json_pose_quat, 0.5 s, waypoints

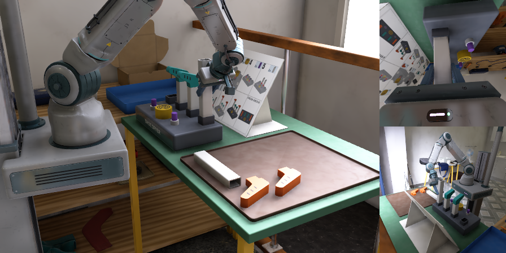R 486 159 179, -10 69 -72, -99 -16 -1, 39. Base. Camera 37 -1063 560, 28 89 -36, 95 -31 -2
{"arm": {"position": [0.486, 0.159, 0.179], "rotation": [0.249, -0.707, 0.598, 0.283], "gripper": 0.039}, "base": [0.000, 0.000, 0.000]}

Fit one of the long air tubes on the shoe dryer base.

{"arm": {"position": [0.488, 0.158, 0.168], "rotation": [0.250, -0.705, 0.598, 0.288], "gripper": 0.028}}
